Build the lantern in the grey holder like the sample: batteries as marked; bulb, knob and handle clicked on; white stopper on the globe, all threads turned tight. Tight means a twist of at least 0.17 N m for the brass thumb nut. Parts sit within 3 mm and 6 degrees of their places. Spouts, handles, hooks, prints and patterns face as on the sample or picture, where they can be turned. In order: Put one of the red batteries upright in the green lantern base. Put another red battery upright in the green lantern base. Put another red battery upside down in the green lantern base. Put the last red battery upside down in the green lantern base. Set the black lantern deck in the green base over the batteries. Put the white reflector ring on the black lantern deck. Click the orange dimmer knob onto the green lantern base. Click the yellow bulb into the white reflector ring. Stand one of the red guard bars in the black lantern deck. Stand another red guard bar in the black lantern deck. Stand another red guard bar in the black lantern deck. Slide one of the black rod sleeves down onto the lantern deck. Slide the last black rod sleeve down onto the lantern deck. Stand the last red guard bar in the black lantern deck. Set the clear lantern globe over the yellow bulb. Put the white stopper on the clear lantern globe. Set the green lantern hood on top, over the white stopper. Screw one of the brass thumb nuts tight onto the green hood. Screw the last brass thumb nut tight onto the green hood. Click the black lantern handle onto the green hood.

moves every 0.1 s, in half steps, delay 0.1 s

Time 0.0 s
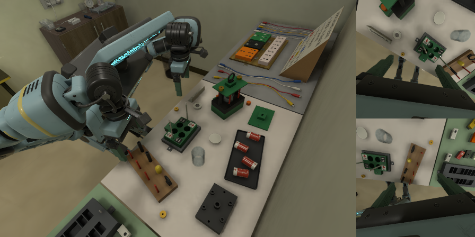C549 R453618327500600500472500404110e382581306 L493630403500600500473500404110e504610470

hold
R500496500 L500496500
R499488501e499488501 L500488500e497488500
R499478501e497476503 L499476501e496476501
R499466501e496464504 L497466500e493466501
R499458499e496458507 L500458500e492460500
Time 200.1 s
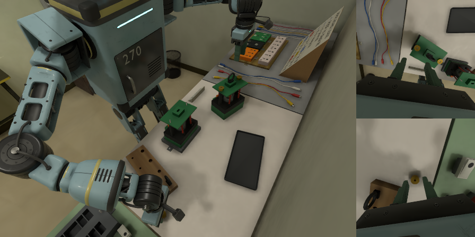C549 R469682294500600499473500404036e399597306 L555621432500600500441500419048e555579508

R500520500
R499512501
L500500500
hold
R500500500500500500464
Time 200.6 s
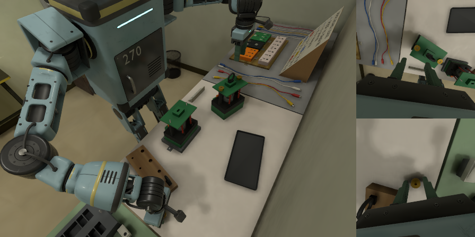C549 R469686294500600499473499404036e400598306 L555621432500600500441500419048e555579508

hold
hold
hold
hold
hold
R500474503500498500500
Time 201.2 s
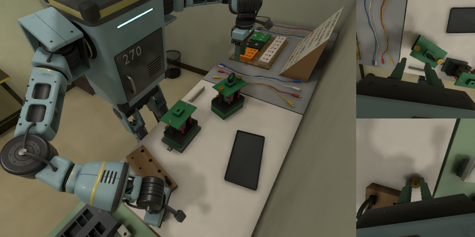C549 R469686294500600499473499404021e400598306 L555621432500600500441500419048e555579508

R501446510500494500500
R506424531501484501500e484462490
R507420558501472501500
R509426571500466500500
R509438576501462501500
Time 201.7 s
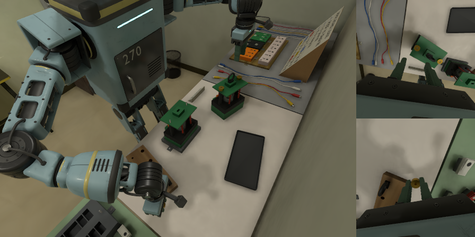C549 R470669302500600499488499401021e396590304 L555621432500600500441500419048e555579508

R509448579501462501500
R510452581501462501500
R510454578500460500500
R510454578500460500500
R509456579501462501500e530484498
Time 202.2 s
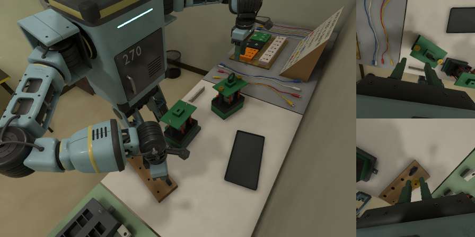C549 R472656323500600499524499403021e399587303 L555621432500600500441500419048e555579508

R509456579503462500500
R510456578501462499500
R509456579500460500500
R510454581500460500500
R512454579501462501500
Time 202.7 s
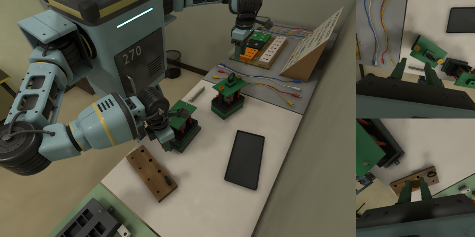C549 R474644345500600499557499418021e410584304 L555621432500600500441500419048e555578508

R510454578501462501500
R509458576500462500500
R509466574500464500500e564480515
R507476566500468500500
R506498545501478499500
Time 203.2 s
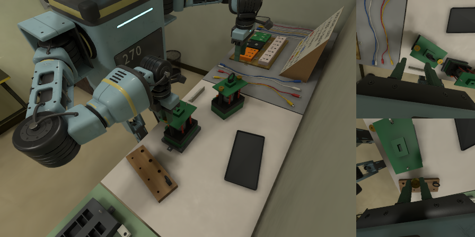C549 R476633365500600499582499442021e427580308 L555621432500600500441500419048e555578508

R502520524503488500500
R499520507
R500508500
hold
hold
